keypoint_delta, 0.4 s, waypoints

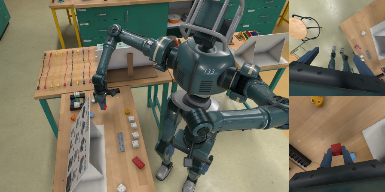R -243 983 940, 0 100 1, -18 1 -98, 31. L 153 673 384, 0 100 0, -84 0 55, 110. Base. Camera 1044, 1 69 72, 100 -1 0

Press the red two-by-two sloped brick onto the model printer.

R461487520504501465498501533 L500500500 B500500500
